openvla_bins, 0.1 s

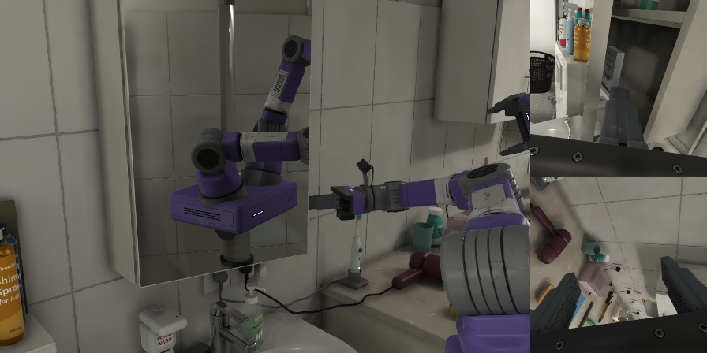R 559 -108 1150, -25 22 94, -21 -96 17, 94. L 102 62 1149, -97 6 -23, -24 -22 95, 0. Camera 1530, 0 -97 -23

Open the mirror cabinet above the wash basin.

131 130 135 136 131 140 255 123 129 123 129 122 126 0
